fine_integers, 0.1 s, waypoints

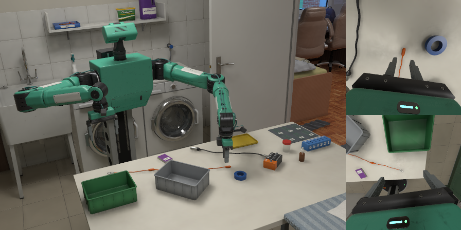R 554 -305 265, 0 0 -100, 0 -100 0, 110. L 757 239 61, -1 0 -100, 89 -46 -1, 36. Camera 2013 -737 953, -81 44 -38, 50 87 -5
55405,-30522,26464,-31406,15,39,11000,75704,23852,6081,-26751,-16346,112,3629

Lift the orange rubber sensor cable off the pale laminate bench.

55422,-30506,26466,-31411,14,24,11000,75502,24529,2109,-26749,-16341,120,3629
